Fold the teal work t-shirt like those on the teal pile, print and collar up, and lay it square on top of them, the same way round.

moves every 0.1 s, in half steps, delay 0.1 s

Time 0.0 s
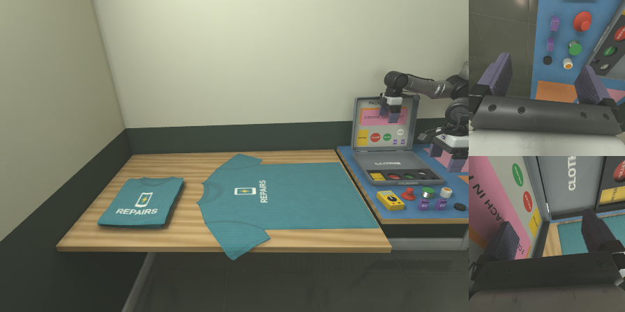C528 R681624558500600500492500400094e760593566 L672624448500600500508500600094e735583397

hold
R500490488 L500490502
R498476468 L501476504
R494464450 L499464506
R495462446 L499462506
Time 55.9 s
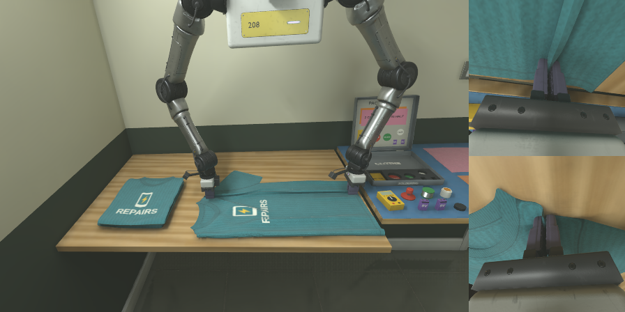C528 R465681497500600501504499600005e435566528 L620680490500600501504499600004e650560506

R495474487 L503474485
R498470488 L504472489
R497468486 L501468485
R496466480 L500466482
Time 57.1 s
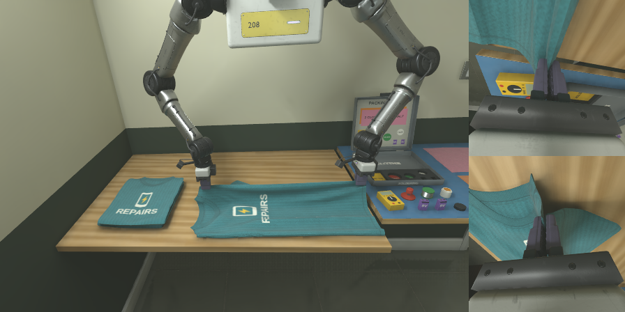C528 R464659484500600501504499600004e423558529 L620659477500600500504500600004e664548500

R498452458 L499452457
R497452456 L499450455
R497452456 L499450455
R497450456 L499452455
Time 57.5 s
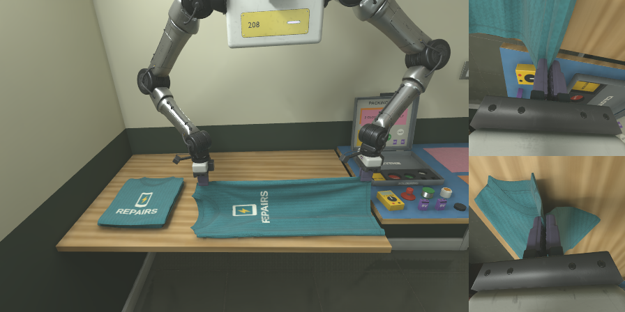C528 R463649475500600500504500600004e418556525 L620649469500600500504500600004e668543496

R499450455 L499450457
R499450453 L497450456
R499450455 L499450455
R497450456 L499450455
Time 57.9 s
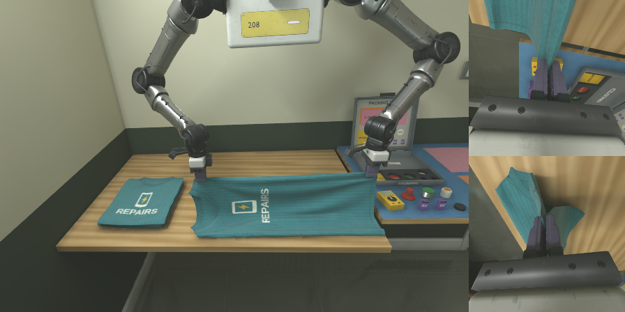C528 R463638466500600500504500600004e415555520 L619638460500600500504500600004e671538492

R497452456 L499452455
R499456455 L499456455
R499458455 L499458455
R498460458 L499460457
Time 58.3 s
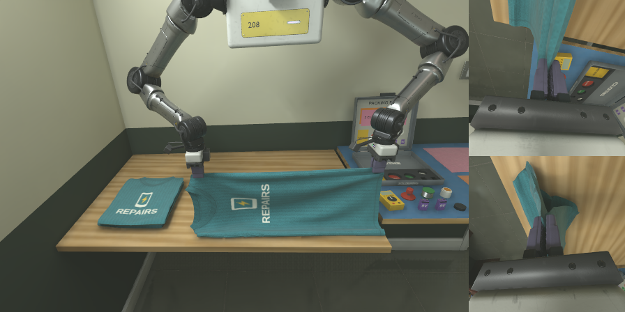C528 R463628457500600500504500600004e412554515 L619628450500600500504500600004e674534487

R498464458 L498464458
R498468458 L498466458
R498470458 L500470459
R498472460e504506479 L500472459
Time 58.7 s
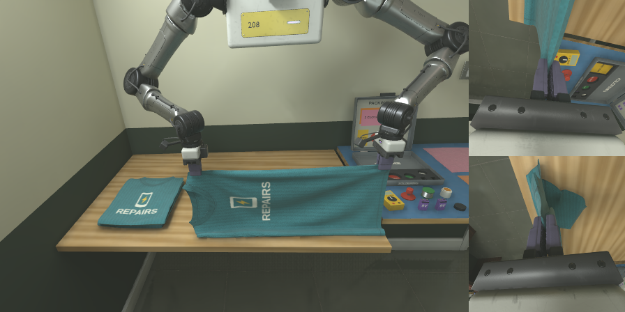C528 R462621448500600501504499600004e411555508 L618621442500600500504500600004e674532484

R499476464 L499476464
R499478465 L497478466
R498482468 L498482468
R498482470 L500484469
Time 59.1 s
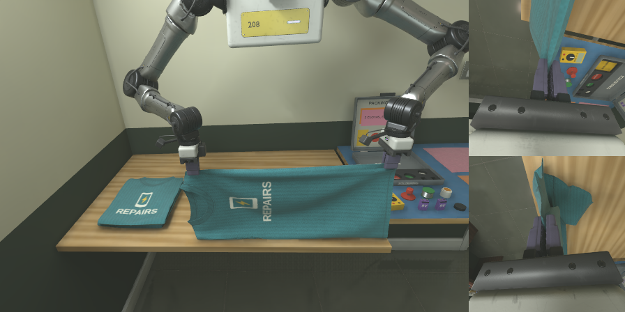C528 R462615440500600501504499600004e412556503 L618615434500600500504500600004e674532480

R499486474 L501486475
R500488480 L500488478
R500494488 L499492486
hold
